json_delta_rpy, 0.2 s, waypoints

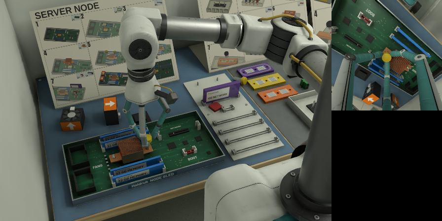R 465 91 906, 0 0 -100, -13 99 0, 20, tips 0 -17 199, 15 8 200, -13 9 199. Camera -167 242 1575, 71 -23 -66, -33 -94 -2

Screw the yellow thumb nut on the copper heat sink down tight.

{"arm": {"position": {"x": 1.1, "y": 0.5, "z": 1.0}, "rotation": {"roll": 0.1, "pitch": -0.1, "yaw": 0.3}, "grip": 0.03, "thumb": {"thumb_x": 0.0, "thumb_y": 12.5, "thumb_z": -4.3}, "index": {"index_x": -21.9, "index_y": -8.1, "index_z": -8.0}, "middle": {"middle_x": 13.9, "middle_y": -11.0, "middle_z": -6.0}}}
